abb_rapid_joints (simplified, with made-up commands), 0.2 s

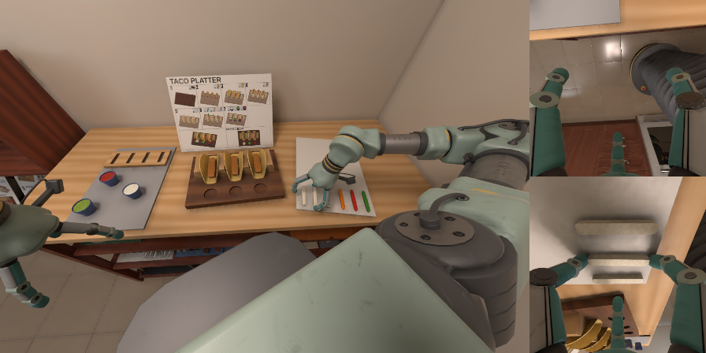R joints 50 86 -69 133 -124 76 92, 327 -346 30, 14 20 -97, -42 90 13, 91, tips 0 -55 147, 48 29 146, -43 25 147. L joints 100 58 -90 128 -118 114 -57, 381 260 168, 0 0 -100, 0 -100 0, 142, tips 0 82 147, 71 -41 147, -71 -41 147. Torso joints 374. Base. Head -29 50. Camera 91 -37 554, 56 -31 -77, -48 -88 0
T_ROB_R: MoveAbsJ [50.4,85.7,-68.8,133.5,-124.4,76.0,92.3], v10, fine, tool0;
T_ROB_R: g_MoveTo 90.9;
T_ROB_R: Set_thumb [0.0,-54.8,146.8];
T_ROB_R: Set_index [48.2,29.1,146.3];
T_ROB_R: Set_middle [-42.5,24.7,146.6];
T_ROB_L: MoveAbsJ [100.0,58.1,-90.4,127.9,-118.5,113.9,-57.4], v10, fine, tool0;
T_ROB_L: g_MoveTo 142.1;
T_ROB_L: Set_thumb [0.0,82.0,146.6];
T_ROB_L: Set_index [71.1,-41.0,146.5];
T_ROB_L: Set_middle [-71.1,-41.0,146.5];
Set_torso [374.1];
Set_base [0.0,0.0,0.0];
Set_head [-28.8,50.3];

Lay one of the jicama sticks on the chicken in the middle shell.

T_ROB_R: MoveAbsJ [50.2,85.8,-68.9,133.5,-124.5,75.3,92.4], v10, fine, tool0;
T_ROB_R: g_MoveTo 74.8;
T_ROB_R: Set_thumb [0.0,-52.6,146.9];
T_ROB_R: Set_index [43.0,24.7,146.3];
T_ROB_R: Set_middle [-41.3,23.7,146.6];
T_ROB_L: MoveAbsJ [100.0,58.1,-90.4,127.9,-118.5,114.0,-57.4], v10, fine, tool0;
Set_base [-0.1,-0.1,0.0];
